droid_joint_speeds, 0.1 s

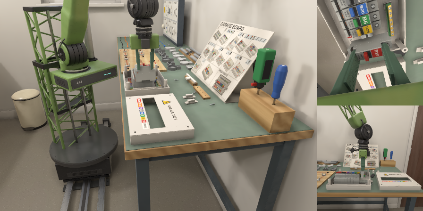R joints 4 24 120 0 36 36, 685 -46 106, 1 0 -100, 65 76 1, 44. Torso joints 558. Base. Camera 1290 -700 377, -57 69 -45, 78 63 0

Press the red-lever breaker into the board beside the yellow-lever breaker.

[-0.01, 0.08, 0.09, -0.01, -0.17, 0.02, 0.65, 0.001, 0.000, 0.000, 0.00]
